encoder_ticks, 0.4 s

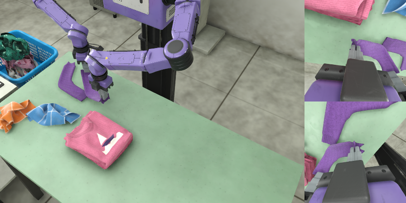R joints 85 45 65 125 -88 -81 163, 347 -126 886, 0 1 -100, -81 -58 -1, 3. L joints 77 28 78 101 -79 -89 103, 436 55 885, -1 0 -100, 3 -100 0, 3. Torso joints 842. Base. Camera 1020 705 1835, -54 -36 -76, -55 84 0
3015,2561,2782,3475,1049,1126,3898,3,2920,2372,2938,3196,1151,1033,3224,3,842,0,0,2048

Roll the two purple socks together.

3021,2768,2756,3518,1019,1146,3755,2,2907,2176,2953,3030,1174,1018,3233,1,842,0,0,2048
